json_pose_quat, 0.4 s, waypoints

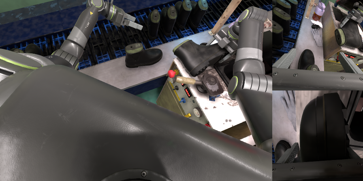R 673 -172 240, -4 11 -99, -54 -84 -7, 98. L 629 261 305, 43 -75 -50, -69 -63 35, 110. Camera 110 25 803, 33 15 -93, 41 -91 0
{"right": {"position": [0.673, -0.172, 0.240], "rotation": [0.046, -0.958, 0.282, 0.035], "gripper": 0.098}, "left": {"position": [0.629, 0.261, 0.305], "rotation": [0.334, 0.825, -0.268, 0.370], "gripper": 0.110}}

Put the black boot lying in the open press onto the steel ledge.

{"right": {"position": [0.660, -0.165, 0.287], "rotation": [0.094, -0.952, 0.290, -0.012], "gripper": 0.088}, "left": {"position": [0.629, 0.239, 0.321], "rotation": [0.393, 0.822, -0.247, 0.330]}}
